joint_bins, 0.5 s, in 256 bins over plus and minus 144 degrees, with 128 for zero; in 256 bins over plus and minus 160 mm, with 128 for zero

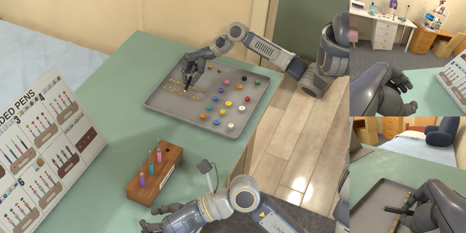R joints 85 40 -56 80 69 -66 -6, 495 -442 59, 20 48 -85, 96 -28 7, 0, tips 14 35 124, 17 56 126, 7 44 67, -9 40 59, -21 40 53. L joints 56 11 -71 120 -22 -70 100, 526 190 160, 73 -37 -57, -45 -89 0, 25, tips 15 -27 124, 21 -66 125, 4 -67 125, -12 -67 122, -27 -69 109. Torso joints 627. Base. Camera 393 808 1111, 9 -71 -70, -99 -12 0

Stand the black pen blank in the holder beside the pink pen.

130 124 123 139 123 131 119 0 129 128 128 128 128 128 128 128 126 127 129 126 128 129 127 128 128 128 128 128 128 128 66 128 128 128 128 128 128 128 128 128 128 128 128 128 128 128 128 128 128 128
